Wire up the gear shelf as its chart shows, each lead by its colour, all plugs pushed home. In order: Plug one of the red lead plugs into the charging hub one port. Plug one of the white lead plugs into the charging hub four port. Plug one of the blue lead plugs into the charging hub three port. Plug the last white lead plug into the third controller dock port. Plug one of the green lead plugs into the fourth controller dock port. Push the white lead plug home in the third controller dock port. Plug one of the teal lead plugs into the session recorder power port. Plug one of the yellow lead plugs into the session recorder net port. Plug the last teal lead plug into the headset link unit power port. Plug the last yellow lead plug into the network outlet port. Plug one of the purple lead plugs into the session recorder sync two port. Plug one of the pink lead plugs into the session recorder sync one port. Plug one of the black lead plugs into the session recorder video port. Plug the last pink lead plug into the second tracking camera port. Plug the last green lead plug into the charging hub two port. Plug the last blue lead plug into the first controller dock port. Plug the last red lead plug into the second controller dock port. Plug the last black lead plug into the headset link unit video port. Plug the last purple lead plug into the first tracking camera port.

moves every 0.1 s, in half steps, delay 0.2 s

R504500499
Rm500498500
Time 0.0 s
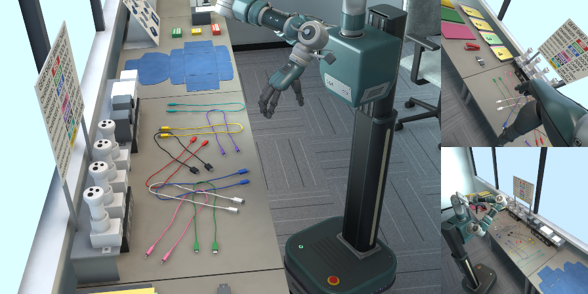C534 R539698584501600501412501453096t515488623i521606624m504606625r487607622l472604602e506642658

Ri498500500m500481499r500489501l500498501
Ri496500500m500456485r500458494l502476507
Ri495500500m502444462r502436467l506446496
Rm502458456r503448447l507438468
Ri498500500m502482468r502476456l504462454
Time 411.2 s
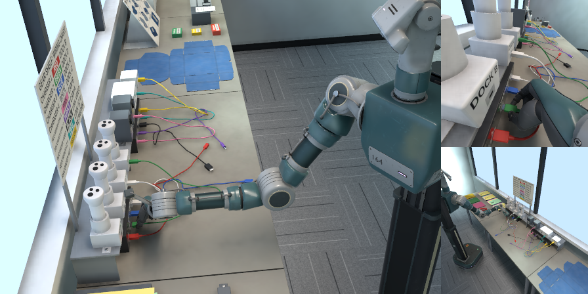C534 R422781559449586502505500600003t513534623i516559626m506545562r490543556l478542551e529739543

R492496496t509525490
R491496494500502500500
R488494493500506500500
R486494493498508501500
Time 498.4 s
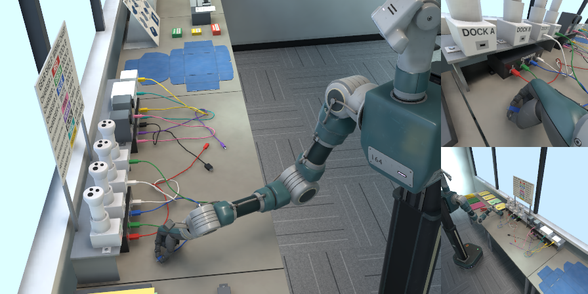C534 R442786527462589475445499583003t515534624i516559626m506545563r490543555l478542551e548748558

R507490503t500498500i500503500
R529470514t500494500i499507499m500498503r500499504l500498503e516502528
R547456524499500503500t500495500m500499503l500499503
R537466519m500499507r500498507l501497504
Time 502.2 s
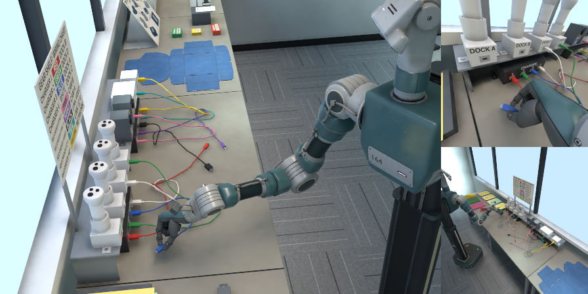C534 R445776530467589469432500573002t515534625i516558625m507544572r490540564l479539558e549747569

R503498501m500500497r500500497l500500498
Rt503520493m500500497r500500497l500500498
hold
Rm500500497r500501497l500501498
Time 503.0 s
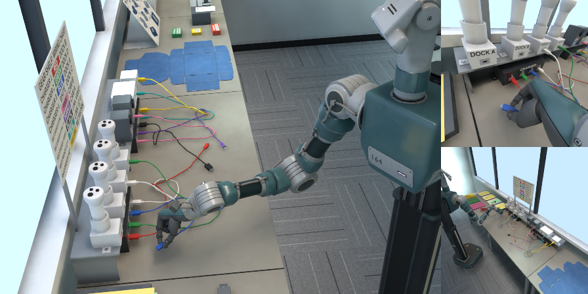C534 R445773530466589470433500574002t515534625i516558626m507544565r490541558l479540553e548746568

R489468483498546501500e461496430
R486472483498548501500
R486470486501548502500r500502499
R490466485501548502500
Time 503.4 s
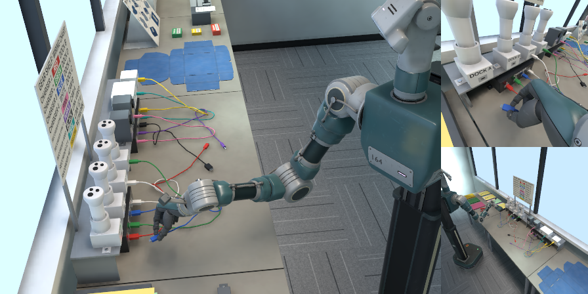C534 R442764527460589478453500588002t515534625i516558626m507545563r490541557l478541551e542746557

R490468485500544500500
R484474487500540500500
R476482489500530500500
R468490492500518500500
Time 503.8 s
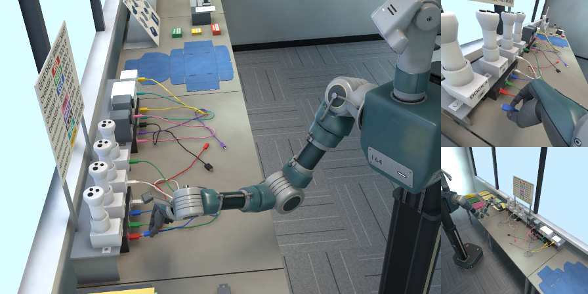C534 R439757525454589493486500599002t515534625i516558626m507545563r490543556l478542551e534742541

R469496497500508500500
R480498499
R493498500
hold
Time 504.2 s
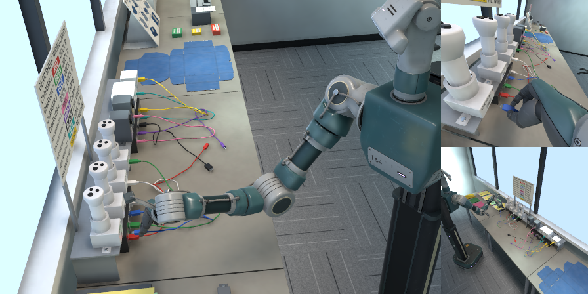C534 R432755523454589501502500600002t515534625i516558626m507545563r490543556l478542551e526736533

hold
hold
hold
R491500494502512506500
R481502489502524511500t504520493
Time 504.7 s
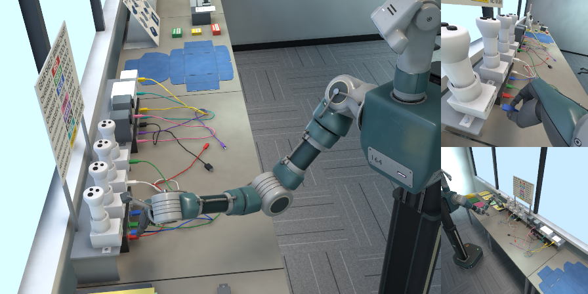C534 R431755523454589501502500600002t515534625i516558626m507545563r490543556l478542551e525735533

R482500488501520509500
R490498492501510504500
hold
R500498500
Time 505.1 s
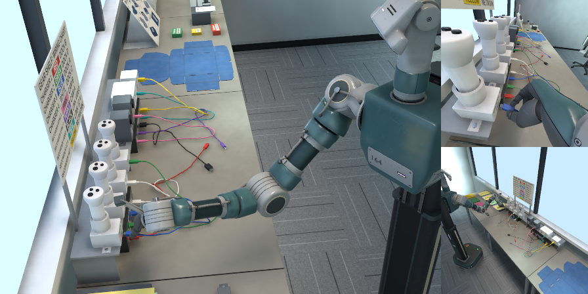C534 R427756522450586508514499599002t517534625i516558626m507545563r490543556l478542551e522732528

hold
hold
hold
R504498499501494504500
R506498501500486507500
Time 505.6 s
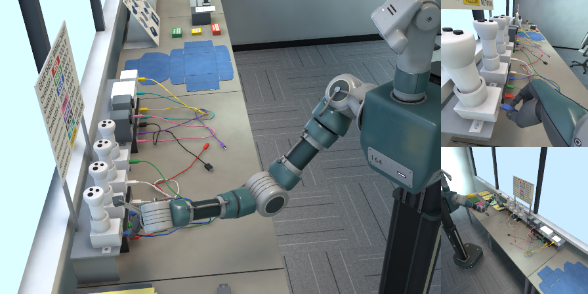C534 R427756522449586508515499599002t517535625i516558626m507545563r490543556l478542551e521731527

R506498501501488504500
R504498502499494503500
hold
hold
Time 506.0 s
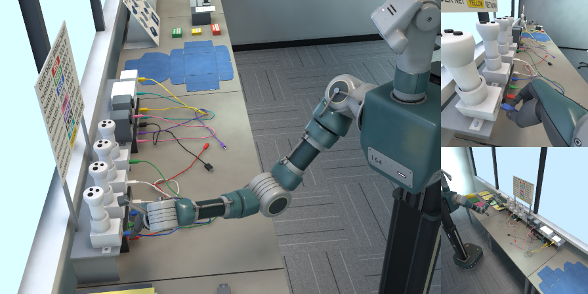C534 R427755522446584505508500600002t517535625i516558626m507545563r490543556l478542551e524733530

hold
R502498499500496500500
R500498500500494500500
R497498502
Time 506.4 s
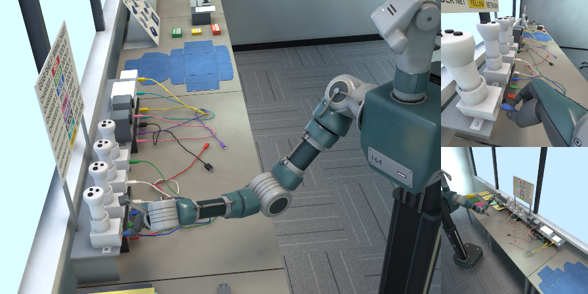C534 R427756522446584504507500600002t517535625i516558626m507545563r490543556l478542551e524734530

R494498502t501519493i504481492
R493498500
R492498498501500502500
hold
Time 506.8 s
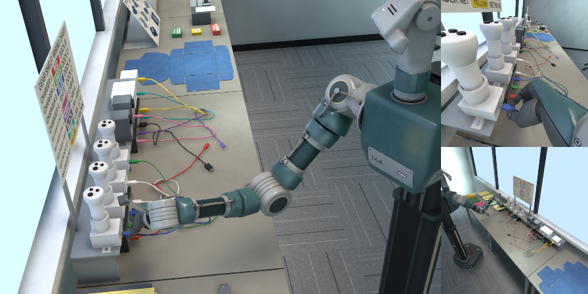C534 R426756522446584503505500600002t516535625i518558626m507545563r490543556l478542551e524734531

Rt506518493i500480491
hold
Rt502512495i498489494
Rt501511496i495491496
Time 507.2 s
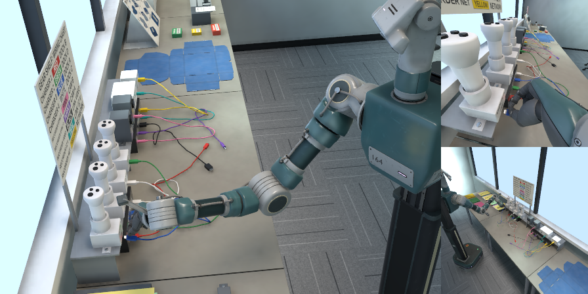C534 R425756522446584503505500600000t516542622i523549623m507545563r490543556l478542551e523733531

Rt499494503i493506503m499498511r500497510l501497508
Rt502498502i498502502
Rt503500502i500500501
Rt501500501i500499501m500500502r500500502
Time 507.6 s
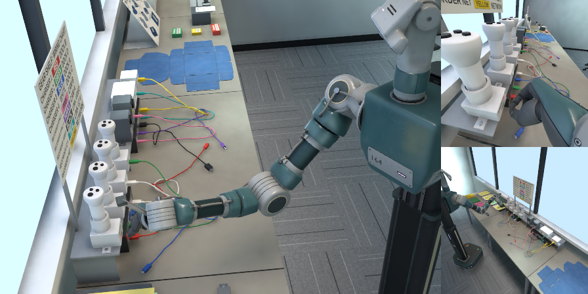C534 R425756522446584503505500600000t513540623i517553625m506543568r490541561l479539555e523733531

R520484501500496500500t501492500i499509500m500500501r500500501
R545466503499488498500t500487500i498514500
R551480504501474497500
R538514506501458494500i499508500
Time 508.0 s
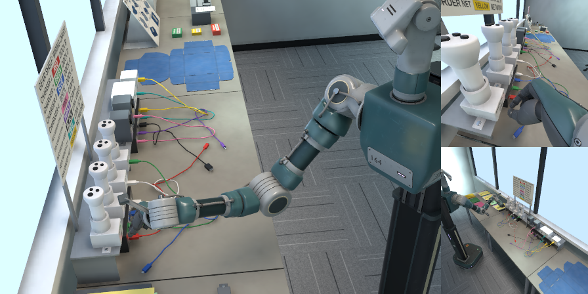C534 R427754522446584501502500600000t515536625i516556626m506543574r490540566l479539559e524734531

R525538505502448492500t500497500
R521544503502446492500
R520544501503448493500e534520573
R518542502503446493500
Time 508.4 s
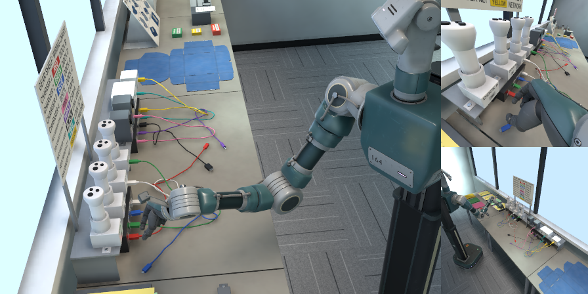C534 R435757523452587486471500596013t515527625i515567626m506543574r490540566l479539559e533742542

R509538503504446492500
R499536503506446494500
R493540500504452495500
R488548501502460496500
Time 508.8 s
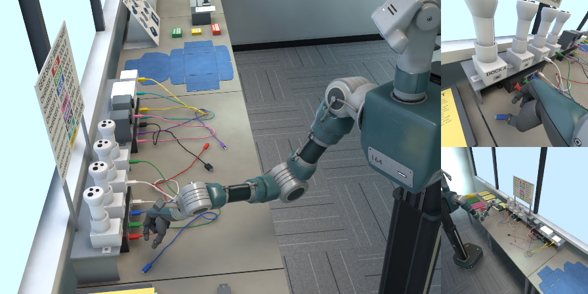C534 R438766523466590472436500577014t515526625i515567626m506543574r490540566l479539559e540745557

R491548501502476499500
R497538499500490500500
R502524499500496500500
R502512499
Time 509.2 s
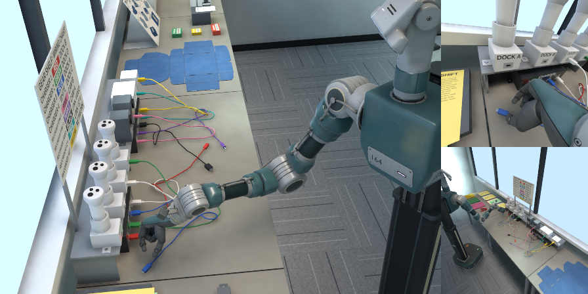C534 R436777523476591466419500559014t515526625i515567626m506543574r490540566l479539559e540744565

R503504501
hold
hold
R497512495498496501500
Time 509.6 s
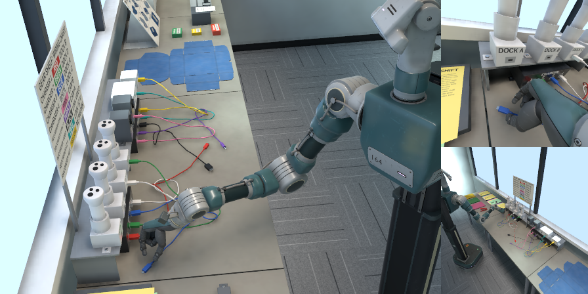C534 R436779522476591466419500558014t515526625i515567626m506543574r490540566l479539559e540744565

R490524492499492503500e491494504
R492530491
R496528493
R500524493
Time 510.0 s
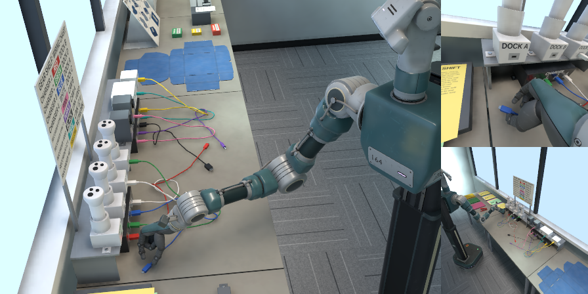C534 R434783521477591465417500555014t515526625i515567626m506543574r490540566l479539559e540744565

R499516496
hold
hold
hold
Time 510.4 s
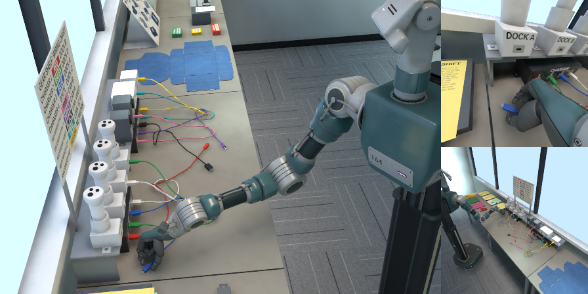C534 R433787520476591465417500555014t515526624i515567626m506543574r490540566l479539559e539744564

Rt500504500i500497500
R503502501t500506500i500494500
hold
Rt500506500i501494500
Rt499506500i501494500
